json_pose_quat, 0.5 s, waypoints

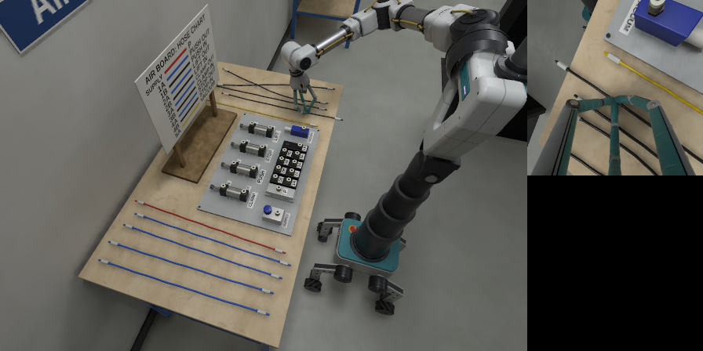R 457 -338 864, -30 -1 -96, 96 0 -30, 0, tips 0 -6 199, 6 3 201, -6 2 201. Base. Camera 331 692 1841, 17 -53 -83, -95 -30 -1
{"arm": {"position": [0.457, -0.338, 0.864], "rotation": [0.103, -0.699, -0.699, 0.108], "gripper": 0.000, "thumb": [0.000, -0.006, 0.199], "index": [0.006, 0.003, 0.201], "middle": [-0.006, 0.002, 0.201]}, "base": [0.000, 0.000, 0.000]}

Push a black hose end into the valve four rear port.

{"arm": {"position": [0.337, -0.336, 0.862], "rotation": [0.108, -0.701, -0.696, 0.107], "thumb": [0.000, 0.002, 0.197], "index": [-0.007, -0.004, 0.195], "middle": [0.007, -0.004, 0.195]}}
